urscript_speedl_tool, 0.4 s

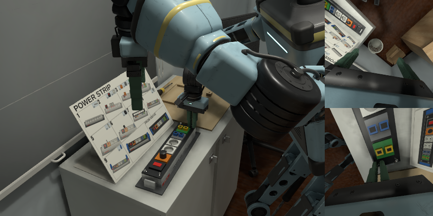R 101 687 1031, 0 100 0, -87 0 48, 9. L -56 294 574, 0 100 0, 1 0 -100, 110. Base. Camera 753, -1 51 86, 100 2 0

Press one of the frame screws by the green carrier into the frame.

speedl(in_tool([0.005, 0.000, -0.002, 0.00, 0.00, 0.00]), a=5) # right
rq_move(237) # right
speedl(in_tool([0.000, 0.000, 0.000, 0.00, 0.00, 0.00]), a=5) # left
rq_move(0) # left
set_base([0.000, 0.000, 0.000])
